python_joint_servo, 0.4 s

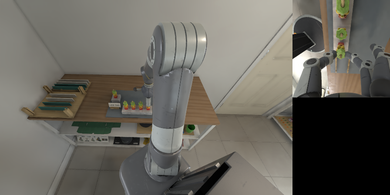R joints 35 13 10 125 -17 50 -1, 435 -187 134, -1 0 -100, 82 -58 -1, 21, tips 0 -24 175, 30 94 176, 0 20 178, -30 96 176. Torso joints 702. Base. Head -33 49. Camera 6 113 789, 55 -36 -75, -55 -84 0
arm.servo_j([0.615, 0.234, 0.169, 2.173, -0.290, 0.867, -0.018])
arm.gripper.move(0.021)
arm.move_thumb(0.000, -0.024, 0.175)
arm.move_index(0.030, 0.094, 0.176)
arm.move_middle(0.000, 0.020, 0.178)
arm.move_ring(-0.030, 0.096, 0.176)
torso.move(0.702)
base.move(0.000, 0.000, 0.000)
head.move(-0.578, 0.854)

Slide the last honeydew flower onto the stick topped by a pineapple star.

arm.servo_j([0.611, 0.245, 0.167, 2.181, -0.285, 0.841, -0.007])
arm.gripper.move(0.006)
arm.move_thumb(0.000, -0.017, 0.173)
arm.move_index(0.030, 0.095, 0.176)
arm.move_middle(0.000, 0.009, 0.174)
arm.move_ring(-0.030, 0.095, 0.176)
head.move(-0.577, 0.854)
